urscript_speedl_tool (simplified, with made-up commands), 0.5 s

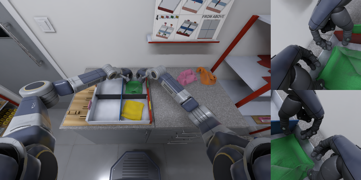R 39 562 535, -9 98 15, -52 -17 84, 28, tips 15 25 124, 24 68 126, 6 68 125, -10 41 66, -21 39 59. L -54 560 535, 9 99 14, -53 17 -83, 28, tips 15 -25 124, 24 -68 125, 6 -69 125, -10 -41 66, -21 -39 59. Base. Head 0 52. Camera 635, 0 79 61, 100 0 0

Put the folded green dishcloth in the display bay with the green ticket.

right: speedl(in_tool([0.002, -0.006, -0.076, 0.00, 0.02, -0.09]), a=5)
right: rq_move(181)
right: set_thumb([0.000, 0.000, 0.000])
right: set_index([0.000, 0.000, 0.000])
right: set_middle([0.000, 0.000, 0.000])
right: set_ring([0.000, 0.000, 0.000])
right: set_little([0.000, 0.000, 0.000])
left: speedl(in_tool([-0.009, 0.011, -0.070, 0.00, 0.01, 0.05]), a=5)
left: rq_move(179)
left: set_thumb([0.000, 0.000, 0.000])
left: set_index([0.000, 0.000, 0.000])
left: set_middle([0.000, 0.000, 0.000])
left: set_ring([0.000, 0.000, 0.000])
left: set_little([0.000, 0.000, 0.000])
set_base([0.000, 0.000, 0.000])
set_head([0.00, 0.00])
